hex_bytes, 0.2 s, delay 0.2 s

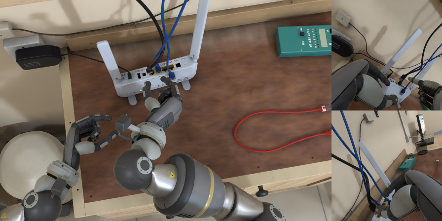R -19 767 293, -30 42 86, 94 0 33, 11, tips 13 22 105, 13 56 105, 5 36 63, -8 33 55, -18 33 50. L -116 787 206, 90 14 41, 41 0 -91, 11, tips 13 -22 105, 13 -56 105, 5 -36 63, -8 -34 55, -18 -32 50. Camera 916, 0 96 29, 100 0 0

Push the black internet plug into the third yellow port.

7F77EC8C484B8007DDDBE800800800800800800800800800800800800800800800800801801800800800DC0800800800800800800800800800800800800800800800
